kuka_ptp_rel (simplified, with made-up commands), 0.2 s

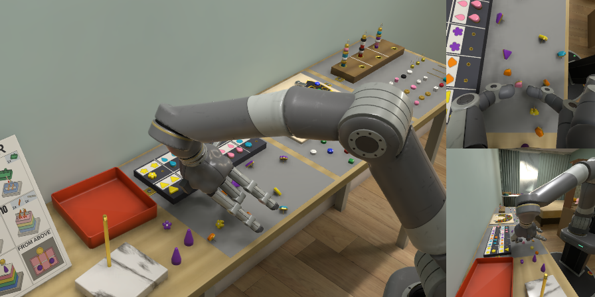R joints -23 27 -27 92 -41 93 172, 557 -88 34, -25 -40 -88, -93 34 11, 20, tips 0 -23 158, 30 125 157, 0 21 161, -30 125 157. Torso joints 505. Base. Camera 217 899 939, 27 -76 -59, -93 -37 5

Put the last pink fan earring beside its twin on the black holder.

PTP_REL {A1 0.15, A2 0.19, A3 0.13, A4 0.12, A5 0.17, A6 -0.39, A7 0.22}
GRIP(20.1)
